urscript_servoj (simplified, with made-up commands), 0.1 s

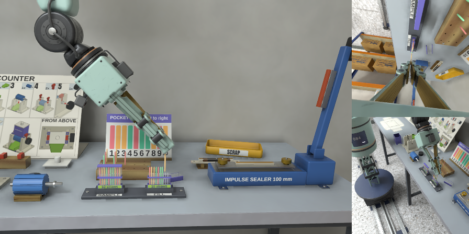R joints -36 52 127 38 -42 -1, 740 353 135, 68 0 -73, 1 100 1, 3. Torso joints 259. Camera 698 -339 332, 10 98 -19, 100 -9 3
servoj([-0.6369, 0.9092, 2.2097, 0.6562, -0.7326, -0.0126])
rq_move(250)
set_torso([0.259])

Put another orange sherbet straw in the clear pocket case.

servoj([-0.6378, 0.9355, 2.2045, 0.6429, -0.7509, 0.0071])
rq_move(249)
